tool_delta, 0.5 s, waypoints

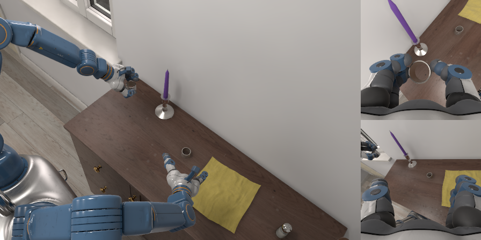R 93 995 488, 11 45 89, 87 39 -31, 115, tips 0 -72 116, 15 70 117, -15 70 117. L -111 1017 857, 67 72 19, 7 19 -98, 32, tips 0 28 115, 15 -24 116, -16 -29 117. Camera 1286, 7 82 56, 100 -8 0

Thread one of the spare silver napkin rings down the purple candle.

R500500500 L612451520509498492485t500497498i500500500m502505498
